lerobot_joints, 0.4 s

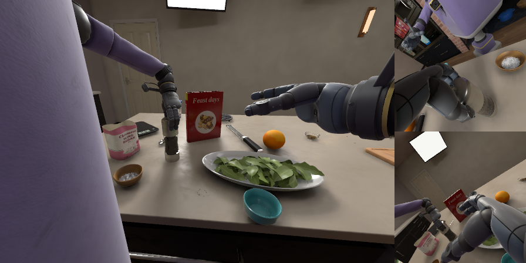R joints 79 6 -92 86 -101 8 -101, 420 220 1169, -47 84 -26, 87 49 -1, 83, tips 17 -11 104, 26 92 106, 7 92 106. L joints -65 110 38 63 146 -83 -120, 391 544 1047, 0 1 -100, 11 99 1, 53, tips 17 -5 106, 26 -73 107, 7 -73 107. Torso joints 449. Camera 196 79 1216, 52 76 -38, 82 -57 0
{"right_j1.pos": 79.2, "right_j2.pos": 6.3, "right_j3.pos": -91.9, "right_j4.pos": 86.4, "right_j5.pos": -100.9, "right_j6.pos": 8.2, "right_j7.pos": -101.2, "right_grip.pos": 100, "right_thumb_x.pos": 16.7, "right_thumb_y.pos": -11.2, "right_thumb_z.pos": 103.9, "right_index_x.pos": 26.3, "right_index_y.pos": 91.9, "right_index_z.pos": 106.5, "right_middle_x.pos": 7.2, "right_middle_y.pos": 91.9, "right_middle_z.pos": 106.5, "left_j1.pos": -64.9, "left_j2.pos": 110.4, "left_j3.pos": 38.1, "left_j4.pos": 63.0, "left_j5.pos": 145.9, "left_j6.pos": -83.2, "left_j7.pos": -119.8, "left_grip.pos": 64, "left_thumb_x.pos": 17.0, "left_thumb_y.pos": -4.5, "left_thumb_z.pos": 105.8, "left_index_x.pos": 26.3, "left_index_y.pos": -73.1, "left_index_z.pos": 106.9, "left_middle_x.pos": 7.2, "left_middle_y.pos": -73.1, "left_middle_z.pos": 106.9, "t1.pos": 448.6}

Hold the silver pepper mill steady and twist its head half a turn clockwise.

{"right_j1.pos": 79.4, "right_j2.pos": 6.2, "right_j3.pos": -92.3, "right_j4.pos": 86.2, "right_j5.pos": -100.0, "right_j6.pos": 7.9, "right_j7.pos": -101.8, "right_grip.pos": 100, "right_thumb_x.pos": 16.7, "right_thumb_y.pos": -11.3, "right_thumb_z.pos": 103.9, "right_index_x.pos": 26.3, "right_index_y.pos": 91.8, "right_index_z.pos": 106.3, "right_middle_x.pos": 7.2, "right_middle_y.pos": 92.7, "right_middle_z.pos": 106.9, "left_j1.pos": -65.2, "left_j2.pos": 110.4, "left_j3.pos": 38.1, "left_j4.pos": 63.0, "left_j5.pos": 145.9, "left_j6.pos": -82.9, "left_j7.pos": -120.0, "left_grip.pos": 47, "left_thumb_x.pos": 17.0, "left_thumb_y.pos": -7.5, "left_thumb_z.pos": 105.8, "left_index_x.pos": 26.3, "left_index_y.pos": -71.1, "left_index_z.pos": 106.9, "left_middle_x.pos": 7.2, "left_middle_y.pos": -72.1, "left_middle_z.pos": 106.9, "t1.pos": 448.7}
